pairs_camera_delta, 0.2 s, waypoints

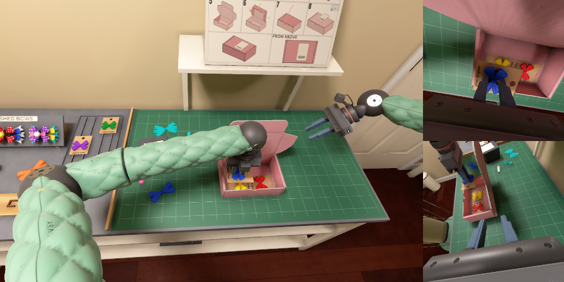R 370 -30 792, -76 45 47, -8 -78 62, 33. L 97 110 770, -7 59 80, 100 2 8, 23. Base. Camera 796, 7 -59 -80

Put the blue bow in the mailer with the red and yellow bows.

R: position x=+0 y=+0 z=+0 | L: position x=+49 y=+9 z=+19 rotation rx=+0.3 ry=-1.0 rz=-1.8 grip=-1 | base forward=+0 left=+0 turn_left=+0.0
